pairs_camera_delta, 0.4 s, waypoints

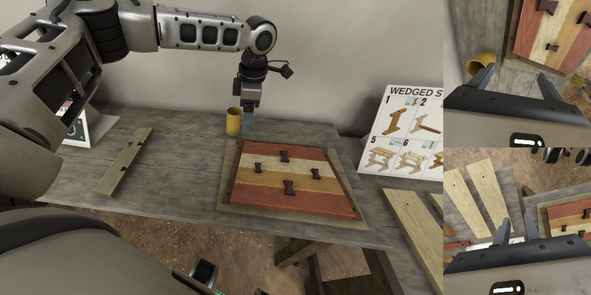R 441 123 248, 0 66 75, -99 -10 8, 29. L 74 -90 499, 0 67 74, -12 74 -66, 90. Base. Head 24 48. Camera 1242, 0 -67 -74

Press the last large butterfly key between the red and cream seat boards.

R: position x=+0 y=+0 z=+0 | L: position x=-77 y=-47 z=-1 rotation rx=+0.0 ry=-0.1 rz=+0.1 | base forward=+0 left=+0 turn_left=+0.0
